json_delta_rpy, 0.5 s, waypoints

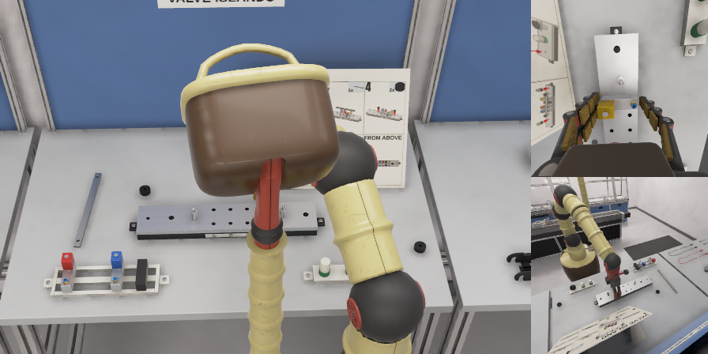R 572 132 59, 0 0 -100, -100 6 0, 80. Base. Camera -616 262 1386, 69 -8 -72, -10 -99 1

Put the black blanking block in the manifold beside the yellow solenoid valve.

{"arm": {"position": {"x": 0.0, "y": 0.5, "z": 34.9}, "rotation": {"roll": 0.0, "pitch": -0.5, "yaw": 0.7}}, "base": {"forward": 0.1, "left": 0.1, "turn_left": 0.0}}
